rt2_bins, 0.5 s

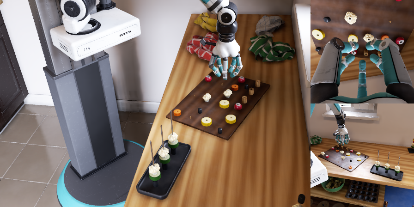R 521 363 964, 0 -1 -100, 52 85 0, 39, tips 0 -27 146, 26 -9 146, 16 22 147, -16 22 146, -26 -8 146. Base. Camera 1431 -606 1797, -67 45 -59, 61 79 -8

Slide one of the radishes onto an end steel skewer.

0 104 213 93 127 128 116 192 128 128 128 128 128 128 128 128 128 128 128 128 128 128 128 128 128 128
